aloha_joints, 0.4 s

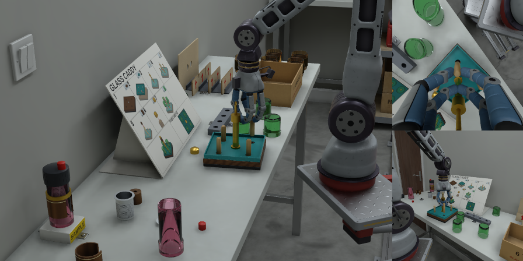R joints 34 -8 138 0 50 -140, 558 -167 933, 0 -1 -100, -27 96 -1, 8, tips 19 -12 146, 18 12 146, -18 5 144, -18 -6 144. Torso joints 291. Base. Camera 1241 1464 1672, -28 -87 -40, -95 31 -2
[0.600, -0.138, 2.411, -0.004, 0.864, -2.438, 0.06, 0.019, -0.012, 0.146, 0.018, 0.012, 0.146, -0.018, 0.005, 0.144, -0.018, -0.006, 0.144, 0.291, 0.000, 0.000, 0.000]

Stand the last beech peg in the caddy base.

[0.601, -0.112, 2.436, 0.003, 0.813, -2.443, 0.00, 0.019, 0.002, 0.140, 0.018, -0.009, 0.136, -0.018, -0.009, 0.137, -0.018, 0.007, 0.137, 0.291, 0.000, 0.000, 0.000]
